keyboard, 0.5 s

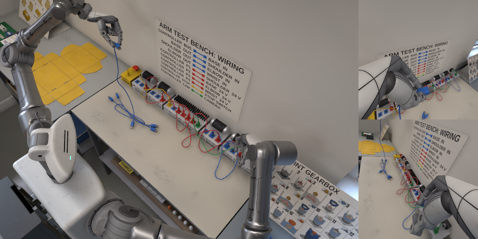R 221 937 549, -34 94 -2, -8 0 100, 10, tips 17 32 122, 18 70 124, 6 47 80, -11 43 71. L -257 723 948, 30 81 -51, -83 -4 -56, 1, tips 17 -39 134, 17 -64 135, 7 -49 68, -11 -46 60. Base. Camera 2058, 0 79 61, 100 0 0

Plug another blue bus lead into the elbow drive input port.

L> d4 r77 s2 q9 x1
